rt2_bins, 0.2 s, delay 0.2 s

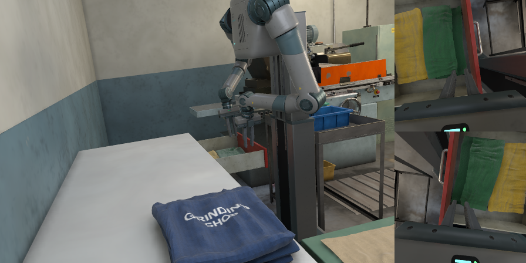R 88 -336 798, -4 19 -98, 100 0 -4, 25. L 89 -85 798, -4 -19 -98, -100 1 4, 25. Base. Camera 683 1445 1287, -20 -95 -23, -97 23 -11

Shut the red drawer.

0 126 131 137 131 125 128 213 128 130 139 129 125 129 200 128 128 128
